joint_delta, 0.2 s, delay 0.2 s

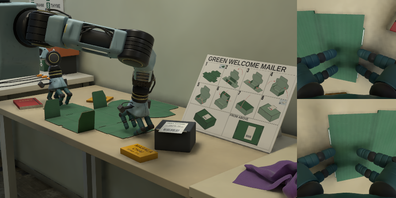R joints 75 54 -105 100 85 -55 -44, 441 -197 2, 0 23 -97, 2 97 23, 36, tips 19 -27 111, 19 25 109, -19 25 110, -19 -27 111. L joints 67 66 -95 91 94 -59 -70, 450 324 2, -1 -23 -97, 2 97 -23, 35, tips 19 26 111, 19 -24 109, -19 -24 109, -19 26 111. Torso joints 719. Base. Camera -624 -1462 524, 65 72 -23, 74 -67 -1

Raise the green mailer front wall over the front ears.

R505525520523532502479498t500502499i500500500m500501500r500502499 L505521519519538489482499t500499500i500500500m500500500r500499500 B500500500
